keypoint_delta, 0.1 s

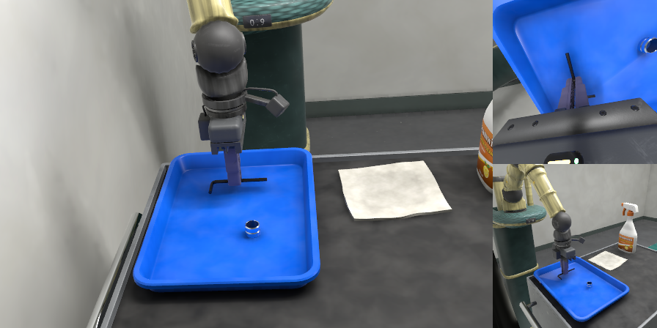R -65 492 815, 0 100 0, -6 0 -100, 5. Camera 1482, -5 50 86, 100 9 0

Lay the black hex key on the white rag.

R526471501500501496501501505
